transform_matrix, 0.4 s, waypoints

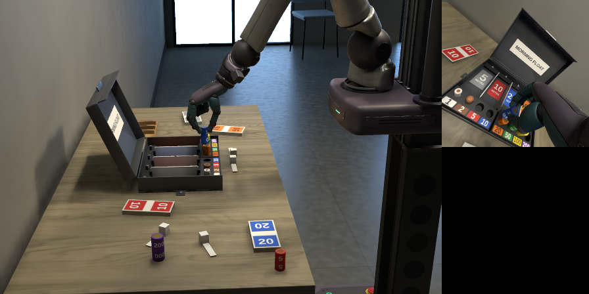R 504 -8 118, 2 0 -100, 100 -2 2, 12, tips 15 33 124, 23 59 125, 7 60 126, -10 43 56, -22 42 51. Base. Camera 529 1523 671, -4 -93 -37, -100 5 -1
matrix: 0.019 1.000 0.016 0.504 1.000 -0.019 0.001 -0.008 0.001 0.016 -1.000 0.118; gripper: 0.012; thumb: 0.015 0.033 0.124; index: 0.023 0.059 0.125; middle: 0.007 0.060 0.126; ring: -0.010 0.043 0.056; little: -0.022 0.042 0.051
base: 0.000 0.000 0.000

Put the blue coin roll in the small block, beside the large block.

matrix: 0.019 1.000 0.016 0.498 1.000 -0.019 0.004 0.024 0.004 0.015 -1.000 0.085; gripper: 0.000; thumb: 0.015 0.046 0.120; index: 0.022 0.054 0.123; middle: 0.006 0.052 0.122; little: -0.021 0.041 0.051
